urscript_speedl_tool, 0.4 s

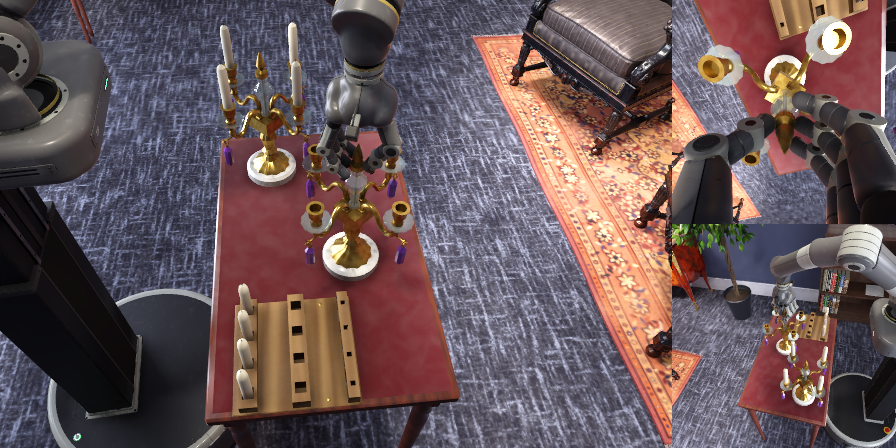R 52 618 647, 1 100 0, -97 1 25, 20, tips 0 -22 176, 30 17 177, 0 22 178, -30 17 177. Base. Camera 917, 2 78 63, 100 -2 0

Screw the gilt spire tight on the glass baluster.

speedl(in_tool([-0.001, 0.002, 0.000, 0.00, 0.01, 1.88]), a=5)
rq_move(246)
set_thumb([0.000, 0.000, 0.000])
set_index([0.000, 0.000, 0.000])
set_middle([0.000, 0.000, 0.000])
set_ring([0.000, 0.000, 0.000])
set_base([0.000, 0.000, 0.000])
